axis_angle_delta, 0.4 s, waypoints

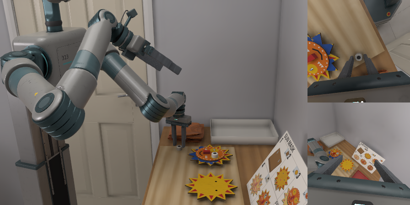R 551 -60 589, 57 53 -63, 74 -67 12, 128. L 395 453 41, 0 0 -100, -99 14 0, 41. Base. Camera 968 -1095 861, -39 86 -33, 92 40 -5

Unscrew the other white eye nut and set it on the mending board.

right position: 0.0 -0.1 0.0; rotation: -0.44 -0.90 0.03 0.1
left position: 3.9 -1.4 4.7; rotation: 0.00 0.00 -1.00 46.6; gripper: 4.0
base: 0.0 0.0 0.0
